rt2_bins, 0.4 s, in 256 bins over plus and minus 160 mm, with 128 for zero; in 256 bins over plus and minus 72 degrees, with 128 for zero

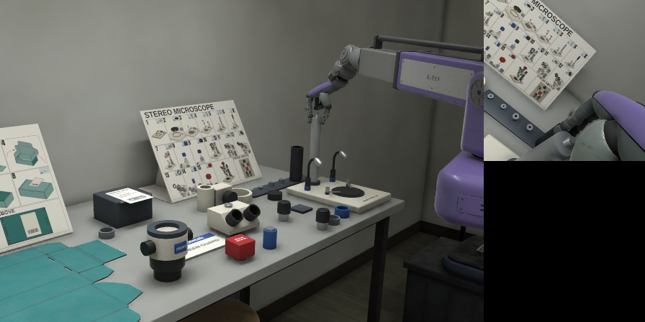R 659 -429 240, -1 1 -100, 99 -17 -1, 25, tips 14 27 122, 25 66 123, 6 67 123, -8 29 71, -16 31 61. Base. Camera -47 1162 530, 51 -82 -24, -85 -53 3

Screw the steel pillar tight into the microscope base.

0 128 129 128 128 128 38 228 128 128 128 128 127 127 128 128 128 128 128 124 128 129 126 128 128 128
